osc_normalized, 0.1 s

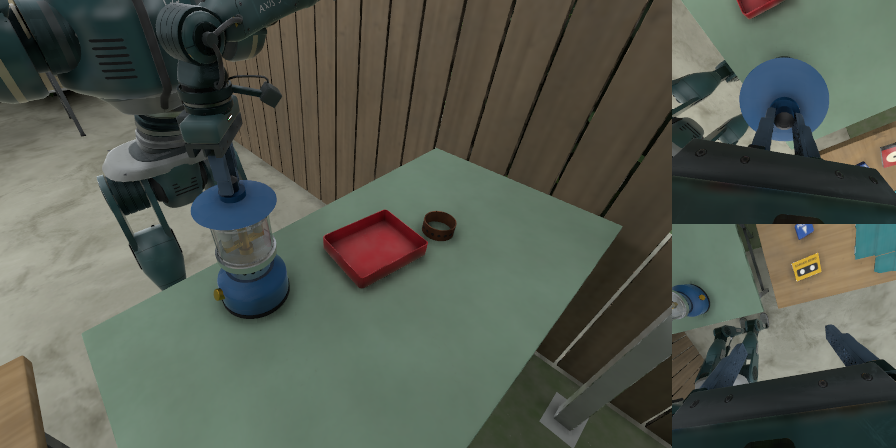R 322 -446 453, 0 0 -100, 0 -100 0, 110. L 406 -17 280, 0 0 -100, 74 -68 0, 25. Base. Camera 858 -179 570, -58 50 -65, 65 76 0

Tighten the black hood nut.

[0.000, 0.000, 0.000, 0.000, 0.000, 0.000, -1.00, 0.003, -0.001, 0.000, -0.001, -0.001, -0.326, 1.00, 0.000, 0.000, 0.000]
